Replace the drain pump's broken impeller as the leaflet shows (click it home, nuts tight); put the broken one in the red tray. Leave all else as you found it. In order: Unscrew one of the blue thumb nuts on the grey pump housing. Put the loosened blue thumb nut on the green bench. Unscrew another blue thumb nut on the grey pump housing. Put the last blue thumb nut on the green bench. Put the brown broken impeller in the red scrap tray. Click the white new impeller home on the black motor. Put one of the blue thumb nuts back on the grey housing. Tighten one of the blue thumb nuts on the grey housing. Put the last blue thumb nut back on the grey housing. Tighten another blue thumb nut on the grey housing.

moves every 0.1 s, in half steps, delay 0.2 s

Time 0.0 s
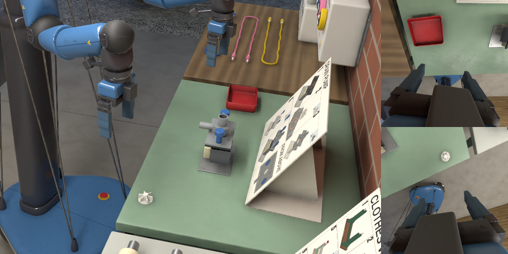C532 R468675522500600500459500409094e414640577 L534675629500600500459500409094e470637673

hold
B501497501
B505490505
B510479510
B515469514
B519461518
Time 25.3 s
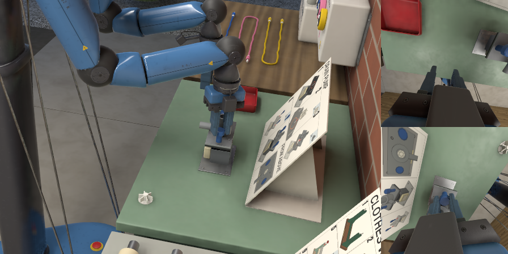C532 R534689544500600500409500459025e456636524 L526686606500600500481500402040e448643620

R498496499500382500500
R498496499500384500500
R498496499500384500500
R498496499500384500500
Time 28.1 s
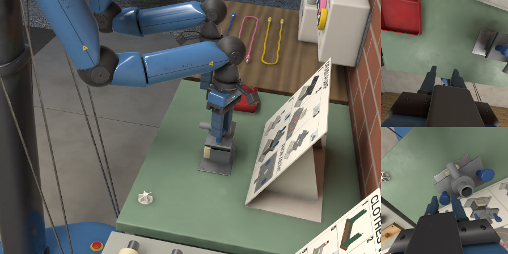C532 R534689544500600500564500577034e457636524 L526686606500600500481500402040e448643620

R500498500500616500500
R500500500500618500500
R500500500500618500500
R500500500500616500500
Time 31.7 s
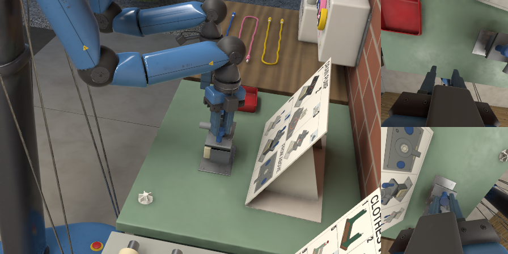C532 R534689544500600500414500449025e457636524 L526686606500600500481500402040e448643620

R498494499500384500500
R498494499500384500500
R498494499500382500500
R498494499500382500500
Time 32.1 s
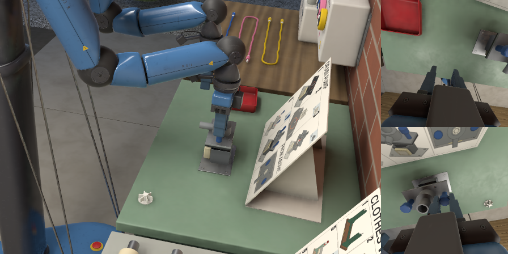C532 R534689544500600500486500401025e456636524 L526686606500600500481500402040e448643620

R498494499500384500500
R498494499500384500500
R498492499500384500500
R498492499500384500500
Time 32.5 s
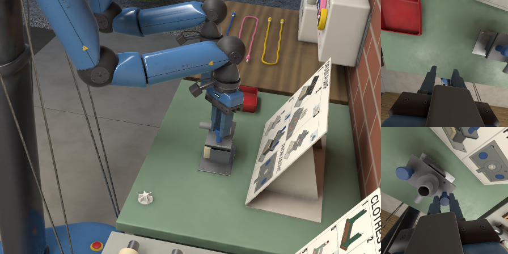C532 R534688544500600500569500427025e456636524 L526686606500600500481500402040e448643620

R498492499500384500500
R498492499500382500500
R499492497500382500500
R498494499500384500500
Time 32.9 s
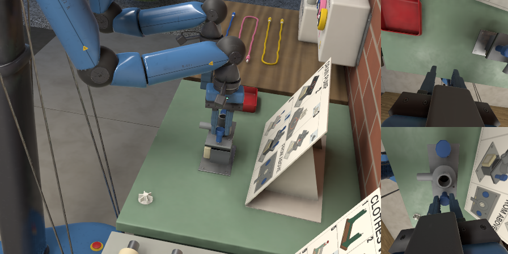C532 R534688544500600500600500509025e456636524 L526686606500600500481500402040e448643620

R498500499498384499500
R500500500498384499500
R500500500500384500500
R500500500500392500500
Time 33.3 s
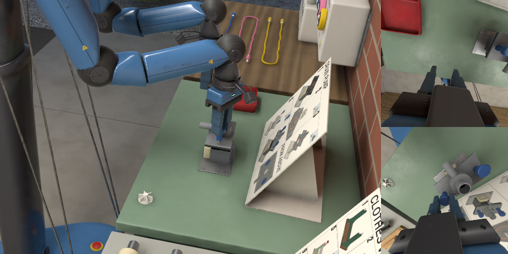C532 R534687544500600500555500583025e457636524 L526686606500600500481500402040e448643620

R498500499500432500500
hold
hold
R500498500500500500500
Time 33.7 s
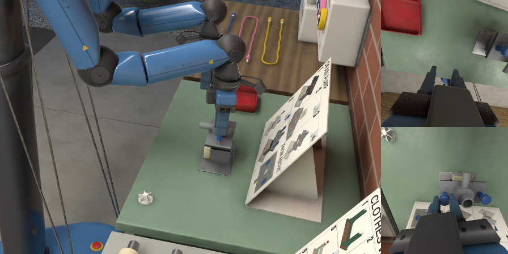C532 R534687544500600500495500600025e456636524 L526686606500600500481500402040e448643620

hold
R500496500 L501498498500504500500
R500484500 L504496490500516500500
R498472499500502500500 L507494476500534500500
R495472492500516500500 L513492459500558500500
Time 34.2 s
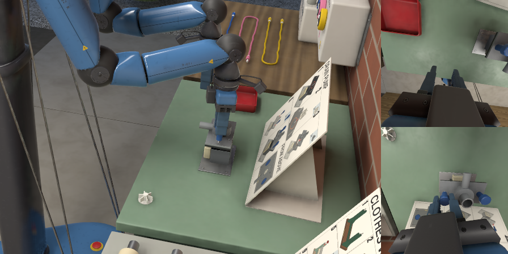C532 R534687544500600500495500600025e456636524 L526686605500600500479500402040e448643620

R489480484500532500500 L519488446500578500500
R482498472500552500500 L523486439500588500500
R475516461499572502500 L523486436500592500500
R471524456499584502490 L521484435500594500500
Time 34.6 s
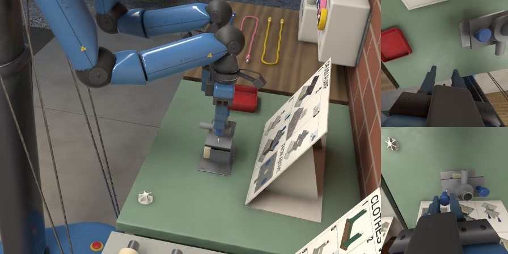C532 R532681542501600500512500599026e456636523 L529684596500600500435500424040e453642618

R469528455500590500490 L521484435500594500500
R471532456500592500490 L523486436500594500500
R472534457500592500500 L522486441500590500500
R471536459500594500500 L519490450497574501500
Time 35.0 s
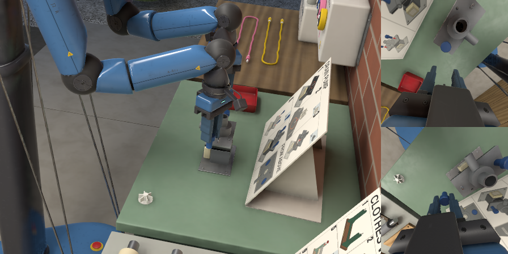C532 R526687532500600500571500571024e448639519 L534681581500600501401500487040e462640613

R471538459498594499500 L514498462497556501500
R471538459498592499500 L508520475500538500500
R473538460500592500500 L504540486500522500500
R475536461500590500500 L501542494
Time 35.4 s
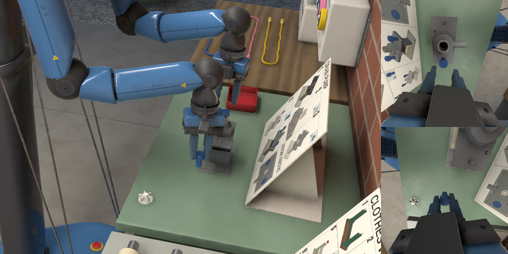C532 R519696522500600500600500506024e441641517 L538680571500600500407500538040e469638607

R475536464500582500500 L500534500
R481542474500562500500 L499520502
R487546483499542502500 L500508500
R494538491498520499500
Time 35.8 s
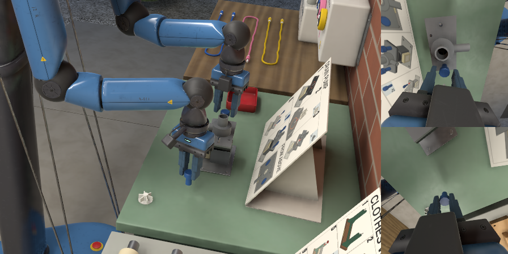C532 R514704514500600501583500445024e434642515 L539689570499600500410499544040e469638607

R499526497498506499500
R500514500500500500500
hold
hold
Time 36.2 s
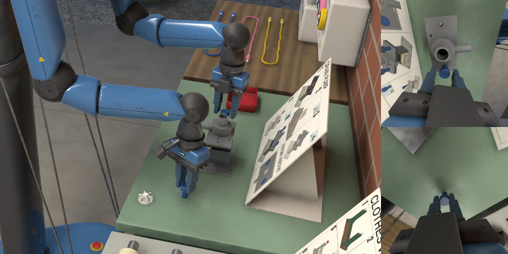C532 R513712512500600500575500433024e433642515 L539689570500600500410500543040e469638607

R499502502500500500520 L500500500500496500477
L500500500500486500500
L499498502500446500500
L499498502500406500500
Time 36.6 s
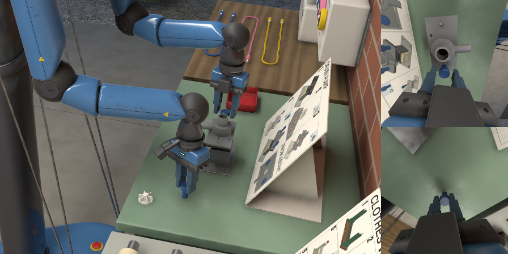C532 R513712512500600500575500433024e434642515 L539689570500600500409500541039e469638607

R500498500 L500498500500388500500
R500494500 L500498500500386500500
R500482500500504500500 L500498500500384500492
R500466500500510500500 L499498502500384500500
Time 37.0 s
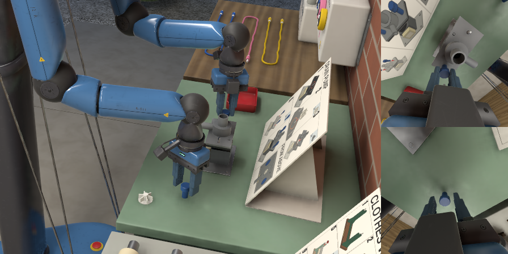C532 R513712512500600500575500434044e434642515 L539689570500600500404500472025e468638607

R498450499500530500500 L499496502500384500500
R500438500500552500500 L497496501500386500500
R499436502500570500500 L498496499500386500500
R499442502500582500500 L498496499500384500500
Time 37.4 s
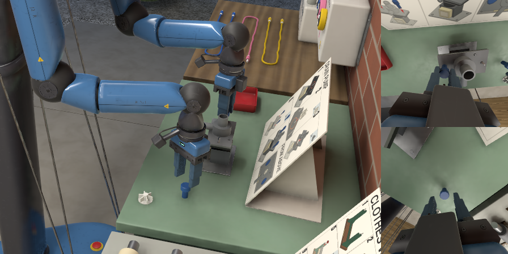C532 R513703512500600500562500422044e433642515 L539689570500600500462500408024e468638607

R497448501500584500500 L499496502500384500500
R500452500500578500500 L499496502500386500500
R500464500502558501500 L499496502500386500500
R500476500502538501500 L498496499500384500500
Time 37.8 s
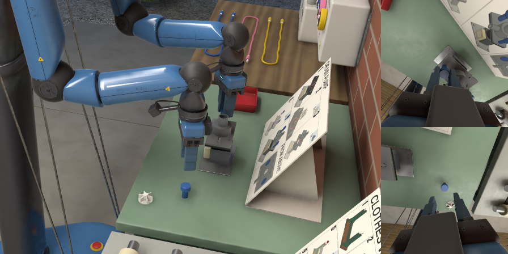C532 R513691513500600500506500400044e433642515 L539689570500600500547500412024e468638607

R498488499500520500500 L498494499500384500500
L498494499500386500500
R497500501 L500494500500386500500
L500494500500384500500
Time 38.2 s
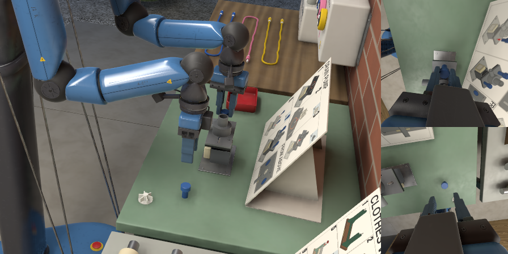C532 R513686512500600500481500402044e434642515 L539689570500600500598500481024e468638607

L500494500500384500500
L500494500500392500500
L500494500500434500500
L500494500500478500500
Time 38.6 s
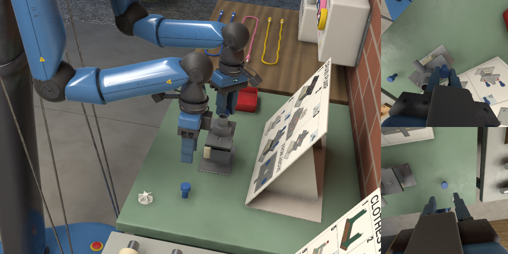C532 R513686512500600500481500402044e434642515 L539689570500600500577500564024e468638607

hold
hold
L500496500500504500510
L500498500500516500508
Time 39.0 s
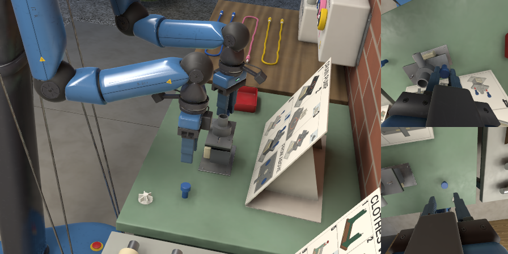C532 R513686512500600500481500402044e434642515 L539689570500600500564500577024e468638607

L500500500500556500500
L497502501500596500500
L497502501500614500500
L497500501500616500500
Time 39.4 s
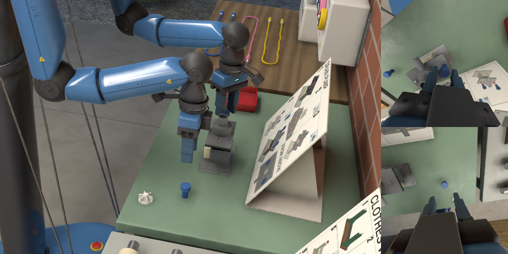C532 R513686512500600500481500402044e434642515 L539689570500600500584500554033e468638607

L497500501499616502500
L499500502502616501500
L500500500500616500500
L500500500500616500500
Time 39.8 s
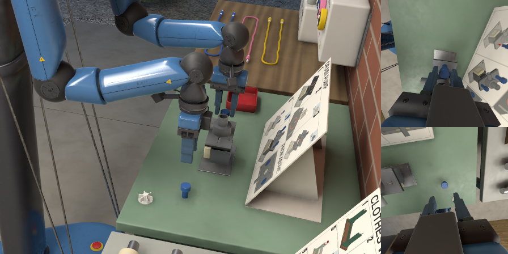C532 R513686512500600500481500402044e434642515 L538689570500600500595500469032e468638607

L500500500500618500500
L498500499500618500500
L500498500500616500500
L500498500500616500500
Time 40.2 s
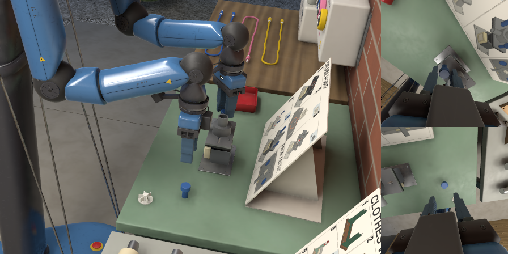C532 R513686512500600500481500402044e434642515 L539689570500600500534500406033e468638607

L500500500500616500500
L499500502500616500500
L499498502500616500500
L500500500500616500500
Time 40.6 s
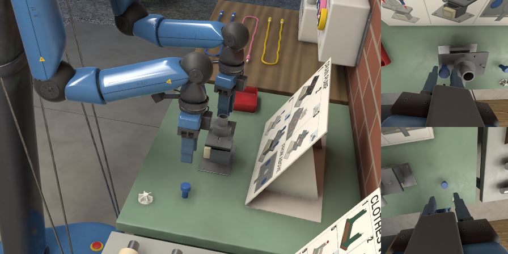C532 R513686512500600500481500402044e434642515 L539689570500600499448500415032e468638607

L500500500500616500500
L500498500501616498500
L500498500501616498500
L498500499500618500500
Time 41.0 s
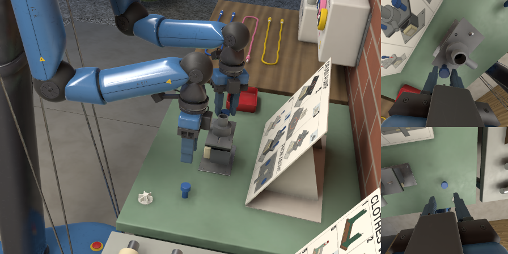C532 R513686512500600500481500402044e434642515 L539689570500600500401500487032e468638607

L498500499500618500500
L500500500500616500500
L500500500500616500500
L500500500500616500500
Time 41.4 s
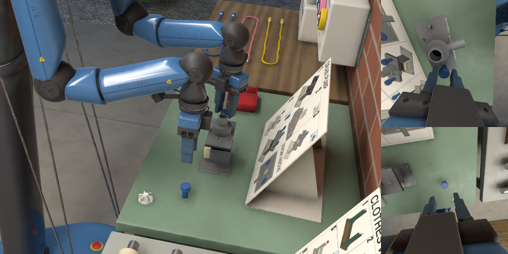C532 R513686512500600500481500402044e434642515 L538689570500600500429500570032e468638607

L500498500500616500500
L500498500500608500500
L500500500500568500500
hold
